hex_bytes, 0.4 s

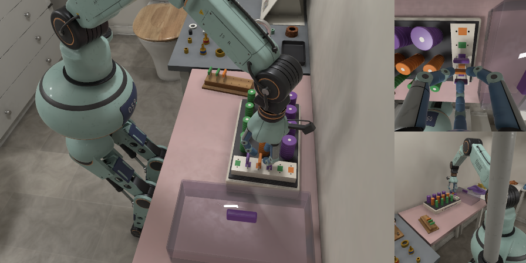R 122 687 547, -4 100 6, -66 2 -75, 25, tips 0 -21 147, 18 11 147, -18 10 147. Base. Camera 814, -5 74 67, 100 7 0

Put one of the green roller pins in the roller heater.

4C260A6F680680C838D08800800800800800800800800800800800800
